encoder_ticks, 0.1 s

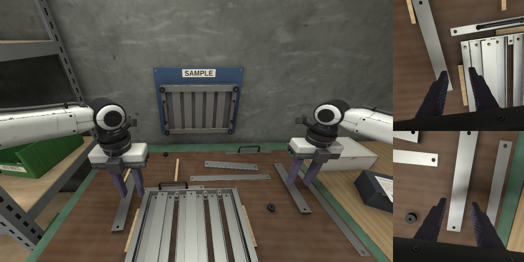R joints 85 79 -85 97 89 -90 35, 421 -468 76, 0 0 -100, -29 -96 0, 46. L joints 104 19 -106 82 105 -81 47, 506 75 104, 0 0 -100, -23 -97 0, 40. Torso joints 394. Base. Camera 156 -25 507, 82 -24 -52, -28 -96 0
3014,2944,1083,3147,3062,1019,2446,46,3232,2264,839,2983,3244,1132,2578,40,394,0,0,2048

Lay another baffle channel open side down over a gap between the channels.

2969,2938,1067,3140,3045,1079,2445,46,3232,2264,839,2984,3244,1132,2578,40,394,0,0,2048
